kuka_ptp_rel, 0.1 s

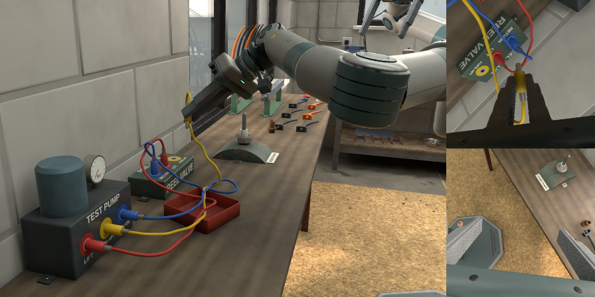R joints 102 33 -42 134 -62 94 38, 359 -53 381, 14 49 -86, 97 -26 1, 128. L joints 90 92 -81 129 50 -77 28, 559 590 204, 67 35 -65, 2 87 49, 17. Torso joints 634. Camera -134 1295 438, 61 -73 -31, -76 -64 1

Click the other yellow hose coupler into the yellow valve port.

L: PTP_REL {A1 -2.03, A2 -1.44, A3 -1.07, A4 -0.50, A5 -5.00, A6 2.16, A7 6.37}
L: GRIP(0.2)
